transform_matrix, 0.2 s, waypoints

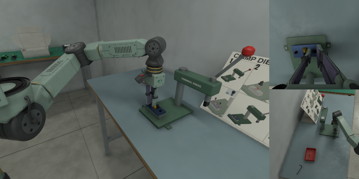R 673 -174 67, 0 0 -100, 39 92 0, 14. Base. Camera 211 -467 416, 67 58 -47, 65 -76 -1
matrix: -0.921 0.389 0.001 0.673 0.389 0.921 0.003 -0.174 0.000 0.004 -1.000 0.067; gripper: 0.014
base: 0.000 0.000 0.000

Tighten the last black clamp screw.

matrix: -0.996 -0.090 0.001 0.673 -0.090 0.996 -0.001 -0.174 0.000 -0.001 -1.000 0.067
